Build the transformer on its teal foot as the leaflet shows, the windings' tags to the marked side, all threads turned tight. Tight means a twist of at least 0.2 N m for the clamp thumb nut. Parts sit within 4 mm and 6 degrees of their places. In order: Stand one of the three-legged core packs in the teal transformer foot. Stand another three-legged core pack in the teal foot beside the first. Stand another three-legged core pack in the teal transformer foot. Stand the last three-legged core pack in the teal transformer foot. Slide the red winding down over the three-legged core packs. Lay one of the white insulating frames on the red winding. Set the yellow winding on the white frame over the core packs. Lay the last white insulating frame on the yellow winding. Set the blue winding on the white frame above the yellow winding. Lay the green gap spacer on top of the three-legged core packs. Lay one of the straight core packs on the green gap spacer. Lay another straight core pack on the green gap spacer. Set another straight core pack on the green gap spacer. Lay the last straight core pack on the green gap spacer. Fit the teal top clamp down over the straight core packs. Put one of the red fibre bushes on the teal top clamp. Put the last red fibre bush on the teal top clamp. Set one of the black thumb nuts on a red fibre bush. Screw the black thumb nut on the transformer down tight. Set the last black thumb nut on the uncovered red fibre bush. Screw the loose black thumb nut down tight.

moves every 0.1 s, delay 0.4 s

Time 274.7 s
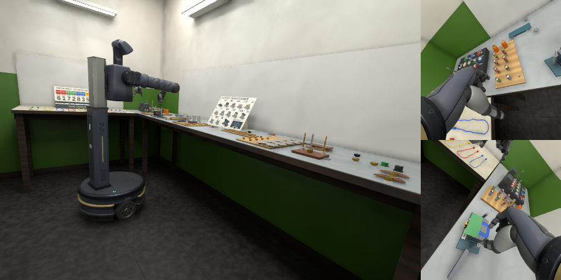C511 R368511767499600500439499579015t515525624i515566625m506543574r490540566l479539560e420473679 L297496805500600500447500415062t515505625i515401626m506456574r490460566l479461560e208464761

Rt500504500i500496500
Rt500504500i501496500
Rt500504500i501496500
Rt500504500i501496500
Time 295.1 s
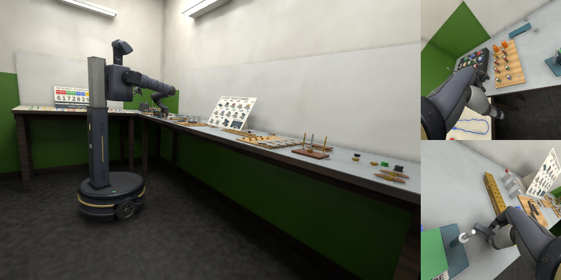C511 R387544748503600500600497494002t515535624i516558625m507545563r490543556l478542551e410480689 L297496805500600500447500415062t515505625i515401626m506456574r490460566l479461560e208464761

Rt500498500i500502500
Rt500496500i500502500
Rt500495500i500503499
Rt500489500i499509499m500499505r500498504l500499504
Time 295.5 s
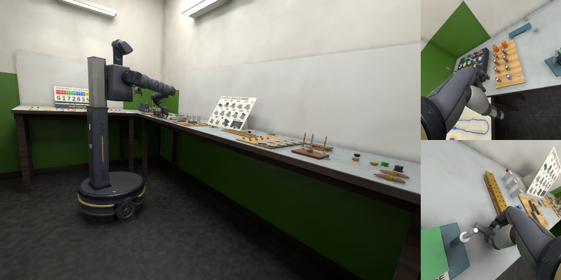C511 R387544748503600500600497494003t515535624i516560626m507545563r490543556l478542551e410481689 L297496805500600500447500415062t515505625i515401626m506456574r490460566l479461560e208464761

Rt500488501i499508500m500499504r500499503l500499503
Rt500489500i500505500m500499507r500498507l501498506
Rt500492500i500501500m500500504r500499504l500499503
Rt500494500m500501504r500500504l500500503
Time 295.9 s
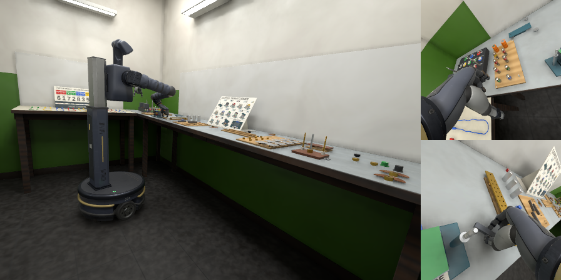C511 R387544748503600500600497494010t515530624i516564625m507545564r490543557l478541552e410481689 L297496805500600500447500415062t515505625i515401626m506456574r490460566l479461560e208464761

Rm500500502r500500502l500500502
Rt500498501m500500502r500500502
Rt500500501m500500502r500500502
Rr500500502l501500501
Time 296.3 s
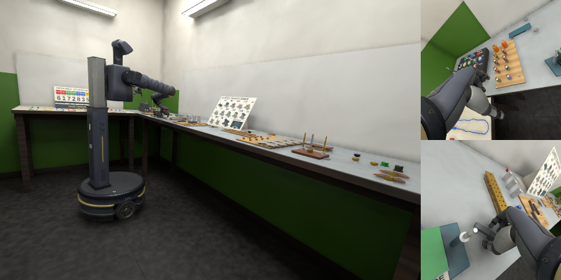C511 R387544748503600500600497494022t515520624i515570625m507544571r490541563l478540557e410481689 L297496805500600500447500415062t515505625i515401626m506456574r490460566l479461560e208464761

Rt500501501m500500502r500499501
R500498500t500502500r500499501
R501491500e501487502
R501481500t500503500e502476503
R500471500e502468503
R501464503501497500500e503465501
R503458510504492500500e505466496
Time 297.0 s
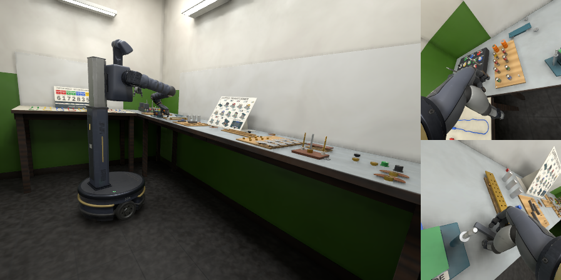C511 R387543748503600500600497494020t515522625i515570625m507544574r490540566l479539559e410479689 L297496805500600500447500415062t515505625i515401626m506456574r490460566l479461560e208464761

R505462515506487500500t500492499i500508500e509474491
R507474520507482501500t500484499i500516500e511483488
R508487520507482502500t500477500i500523500e511489487
R507494516506487501500t500475500i500523500e509494489
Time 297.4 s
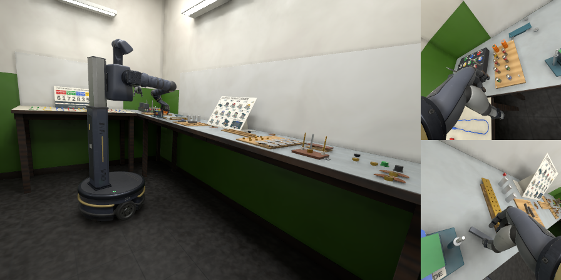C511 R387531749504600502600497498018t515524625i515570625m507544574r490540566l479539559e412465689 L297496805500600500447500415062t515505625i515401626m506456574r490460566l479461560e208464761

R505498512505490501500t500483500i500516500
R504499513505488502500
R506500515507484503500
R507501516509480504500
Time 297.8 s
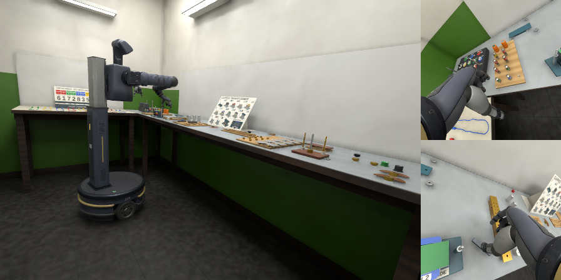C511 R390521758500599512598497521047t515505625i515589626m507544574r490540566l479539559e416460685 L297496805500600500447500415062t515505625i515401626m506456574r490460566l479461560e208465761

R508501515509477505500
R507501511509476507500e519506471
R505501505508476508500
R503500499508476508500
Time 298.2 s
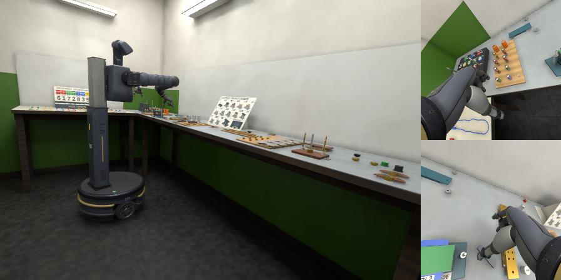C511 R392521764494598520592497540065t515492624i515601625m507544574r490540566l479539559e421461679 L297496805500600500447500415062t515505625i515401626m506456574r490460566l479461560e208465761

R501501493507475509500
R499501486506475509500
R498501480506476510500e512501468
R496501474505476511500e510498470
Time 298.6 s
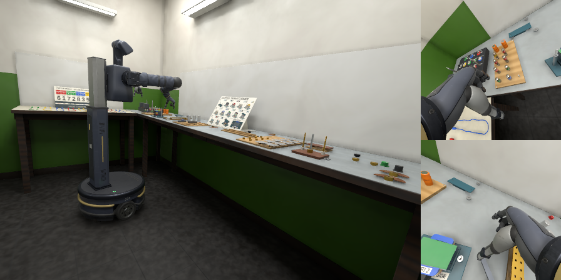C511 R394521768476594526572499569065t515492624i515601625m507544574r490540566l479539559e428465666 L297496805500600500447500415062t515505625i515401626m506456574r490460566l479461560e208465761

R495503472503476510500e508506471
R495510473502477510500e505524475
R495517476502479510500e501540480
R496528481501484508500
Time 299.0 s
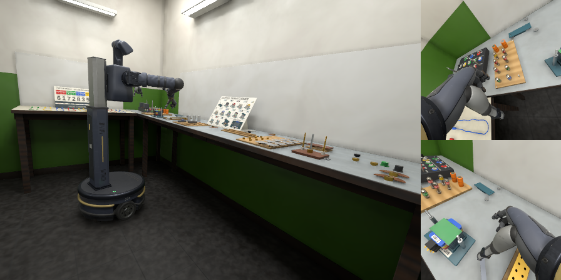C511 R392521761455587522543499590065t515492624i515601625m507544574r490540566l479539559e433466653 L297496805500600500447500415062t515505625i515401626m506456574r490460566l479461560e208464761

R497535487501489505500
R498530494500494502500
R498520498
R499509500
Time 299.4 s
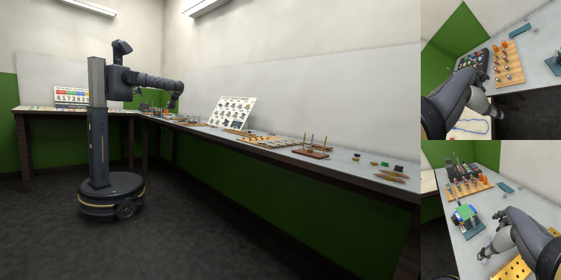C511 R390526750439578508513500599065t515492624i515601625m507544574r490540566l479539559e434479644 L297496805500600500447500415062t515505625i515401626m506456574r490460566l479461560e208464761

hold
hold
hold
hold
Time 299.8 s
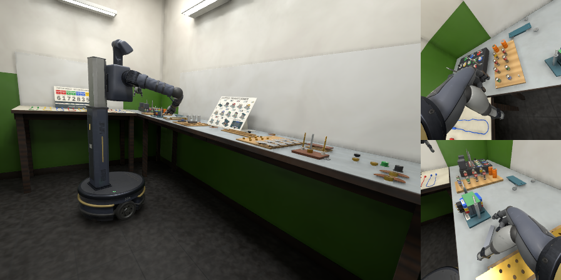C511 R389537748436577503505500600065t515492624i515601625m507544574r490540566l479539559e432486644 L297496805500600500447500415062t515505625i515401626m506456574r490460566l479461560e208464761

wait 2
R500504500
R499509501
R499514502
R499515502
R499513501501500500500
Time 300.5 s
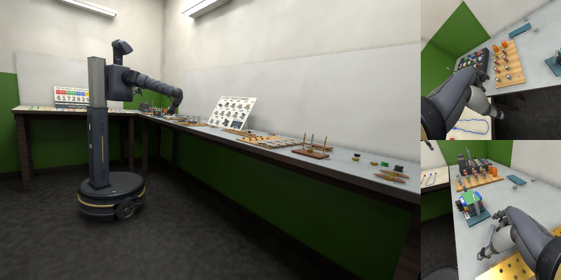C511 R389537748436577503505500600065t515492624i515601625m507544574r490540566l479539559e432486644 L297496805500600500447500415062t515505625i515401626m506456574r490460566l479461560e208464761

R499510500
R500506499
hold
hold
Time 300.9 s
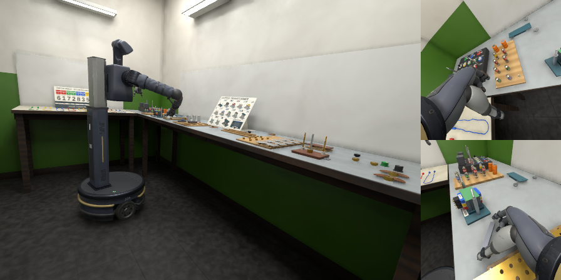C511 R389543748436577503505500600065t515492624i515601625m507544574r490540566l479539559e431490645 L297496805500600500447500415062t515505625i515401626m506456574r490460566l479461560e208464761

Rt500504500i500496500
hold
Rt500504500i500495500
Rt499505500i500495500
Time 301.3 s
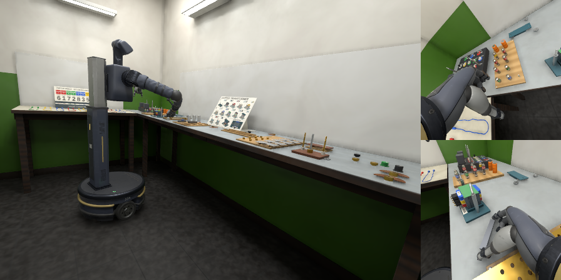C511 R388545748436577504506499600065t515492624i515601625m507544574r490540566l479539559e430491645 L297496805500600500447500415062t515505625i515401626m506456574r490460566l479461560e208464761

Rt499505500i500495500
Rt499505500i500501500
Rt499505501i500496501
Rt499512501i500488501m500500498r500500498l500500499
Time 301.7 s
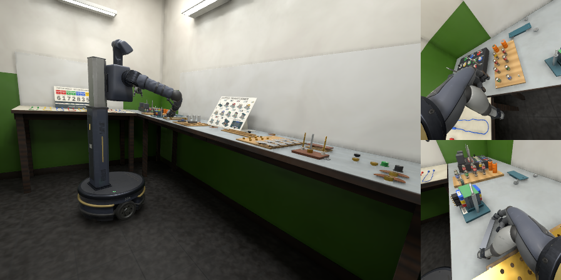C511 R389545748436577504506500600057t516497624i515594625m507544574r490540566l479539559e431491645 L297496805500600500447500415062t515505625i515401626m506456574r490460566l479461560e208464761

Rt500519501i501478500m500500497r500500497l500500497
Rt500522501i501478500m500500497
Rt500523501m500500497r500500497
Rm500500497r500500497l501501498
Rm500500497l501501498
Ri501479500m500500497r500500497l501501498
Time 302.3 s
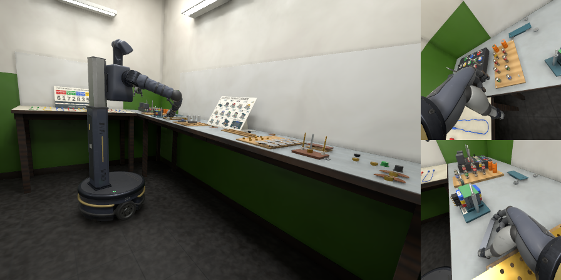C511 R389545748436577504506500600055t516498624i515592626m507544572r490540564l479540557e431491645 L297496805500600500447500415062t515505625i515401626m506456574r490460566l479461560e208464761

Rm500500497l500500498
Rm500500497r500501497l500500498
R499498500
R499495500m500500497r500501498l500501498e502494501
R500490500
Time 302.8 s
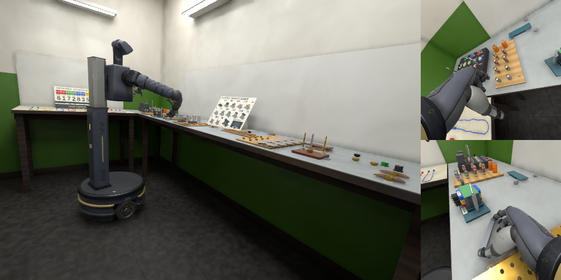C511 R389545748436577504505500600054t516499625i515592626m507544567r490540560l479541554e431491645 L297496805500600500447500415062t515505625i515401626m506456574r490460566l479461560e208464761

R500486500500500499500
R499488500500500495500m500501499r499501499
R498493500500500489500
R497496500499500481500
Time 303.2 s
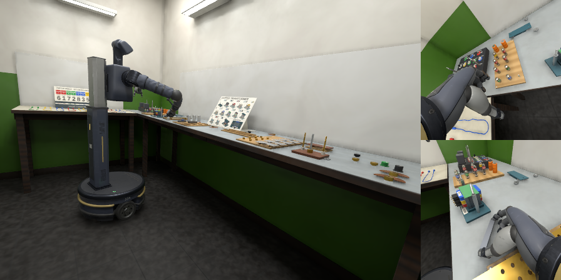C511 R388544748436577504505500600054t515499625i515592626m507544564r490541557l479541552e431489645 L297496805500600500447500415062t515505625i515401626m506456574r490460566l479461560e208464761

R495497500498500474500t501522500r500502499
R494497500498499470500
R494498500499500469500
R494499501499500467500
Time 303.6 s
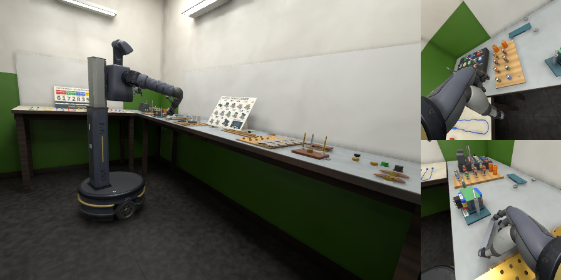C511 R388540748445583503506499600055t515499625i515592626m507545562r490542556l478541551e433480647 L297496805500600500447500415062t515505625i515401626m506456574r490460566l479461560e208464761

R494499502499500466500
R494499502499500466500
R493500501499501466500
R494501501499500466500
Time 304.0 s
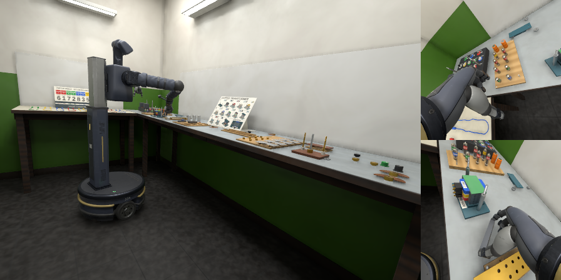C511 R387540748492600500505500600055t515499624i515592626m507545562r490543556l478541551e431470657 L297496805500600500447500415062t515505625i515401626m506456574r490460566l479461560e208464761

R494502500499500466500e469495547
R495503500498500469500e467501543
R495502500498500472500e473513532
R497503499499500480500e481515520
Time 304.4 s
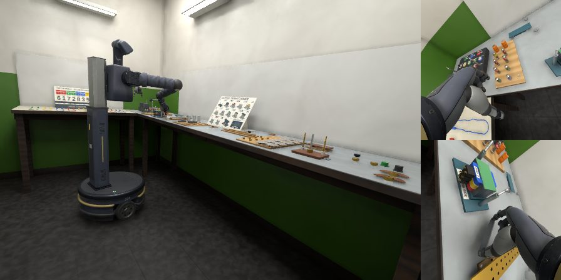C511 R386540748535594499505500600055t516499624i515592626m507545562r490543556l478541551e424467675 L297496805500600500447500415062t515505625i515401626m506456574r490460566l479461560e208464761

R498502500499500487500
hold
R500500499500500498500
hold
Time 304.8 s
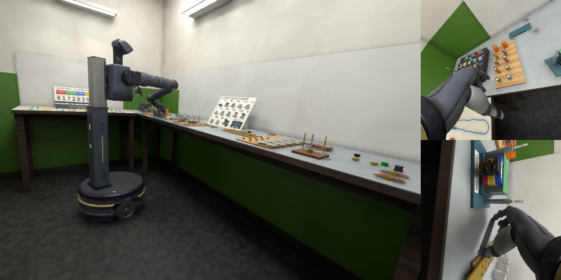C511 R386540748571570497505500600055t516499624i515592626m507545562r490543556l478541551e413471689 L297497805500600500447500415062t515505625i515401626m506456574r490460566l479461560e208465761

hold
R499504500499500497500
R497507500499500493500
R496510500500499491500
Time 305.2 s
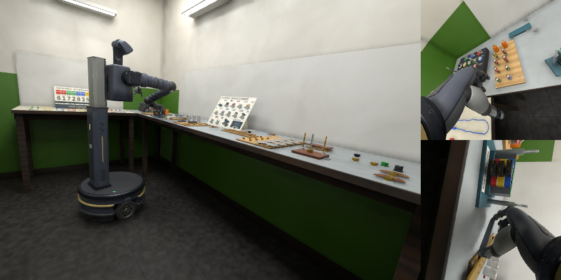C511 R386540748576564497505499600055t516499624i515592626m507545562r490543556l478541551e411471690 L297496805500600500447500415062t515505625i515401626m506456574r490460566l479461560e208464761

R496511500500499490500
R497510500500500493500
R499507500500500496500t500517501i501484500e496510502
Rt500506501i500495501e500507499
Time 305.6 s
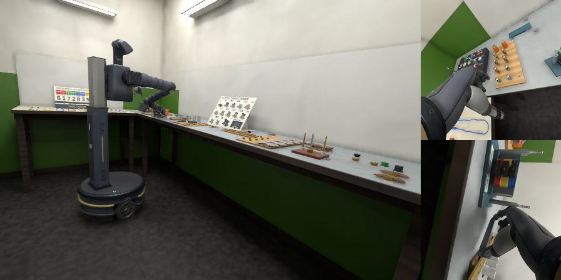C511 R385542748581559496505500600055t516499624i515592626m507545562r490543556l478541551e407473693 L297496805500600500447500415062t515505625i515401626m506456574r490460566l479461560e208464761

Rt500499500i500501500
Rt500498500i500502500
Rt500497500i500502500
Rt500496500i500503500
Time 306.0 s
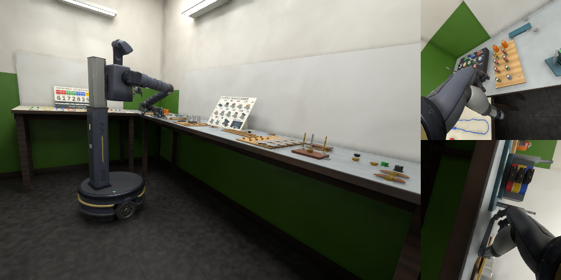C511 R385545748586552497504500600055t516499624i515593626m507545562r490543556l478541551e404477695 L297496805500600500447500415062t515505625i515401626m506456574r490460566l479461560e208464761

Rt500495500i500506500m500499505r500498504l500500503
Rm500498507r500499503l500499503
Rm500498508r500498507l501498506
Rm499500506r500499504
